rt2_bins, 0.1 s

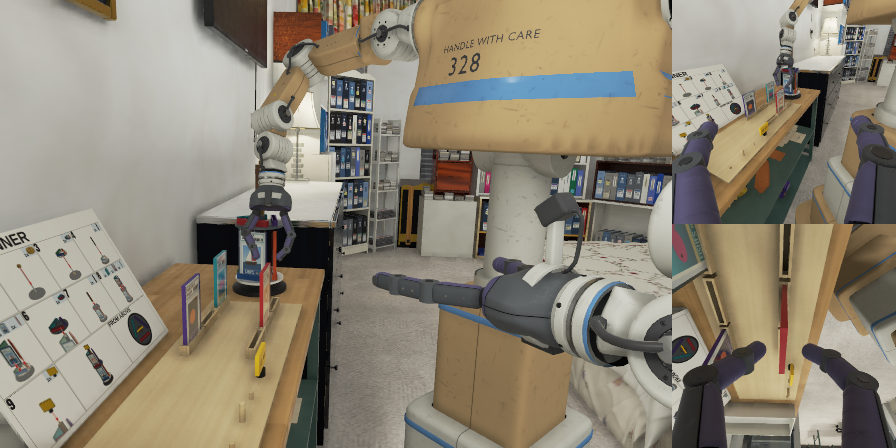R 235 -441 970, 21 23 -95, -74 67 0, 35, tips 0 -26 146, 0 25 147. L 381 136 1091, -26 -96 -7, -97 26 1, 126, tips 0 75 146, 0 -74 147. Base. Camera 769 410 1223, -64 -75 -18, -76 64 3

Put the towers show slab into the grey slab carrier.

0 128 128 127 128 128 128 189 128 130 128 128 126 128 128 128 128 128 128 128 0 128 128 128 128 128 128 128 128 128
